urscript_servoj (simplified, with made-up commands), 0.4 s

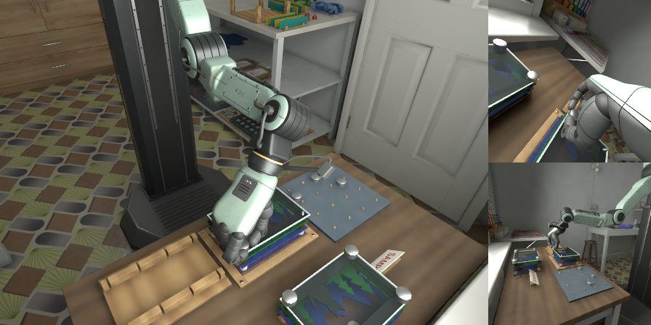R joints 5 36 60 -35 -84 72, 741 -163 791, 1 0 -100, 24 -97 0, 5, tips 21 39 128, 26 72 130, 8 54 84, -13 50 75. Torso joints 615. Base. Camera 1057 -389 1304, -65 45 -61, 57 82 1
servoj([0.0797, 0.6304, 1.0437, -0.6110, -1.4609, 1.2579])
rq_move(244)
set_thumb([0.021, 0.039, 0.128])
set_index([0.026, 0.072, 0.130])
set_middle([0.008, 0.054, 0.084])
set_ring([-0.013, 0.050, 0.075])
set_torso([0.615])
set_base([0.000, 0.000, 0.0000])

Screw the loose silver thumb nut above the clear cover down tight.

servoj([0.0824, 0.6233, 1.0485, -0.6112, -1.4674, 1.2588])
rq_move(225)
set_thumb([0.020, 0.034, 0.128])
set_index([0.026, 0.079, 0.130])
set_middle([0.008, 0.054, 0.083])
set_ring([-0.013, 0.050, 0.074])
set_base([0.000, 0.000, -0.0007])
